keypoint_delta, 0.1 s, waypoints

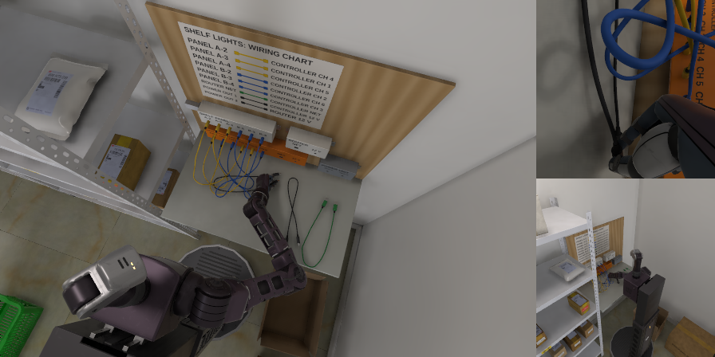R 27 1103 365, 64 70 30, -38 -5 92, 2, tips 11 28 105, 14 48 106, 5 37 57, -8 34 51, -18 34 46. Base. Camera 1977, 1 94 33, 100 -1 0

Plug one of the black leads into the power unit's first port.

R573463467486497537481500524t501509498i501492497m500500500r500499500l500500500 B500500500
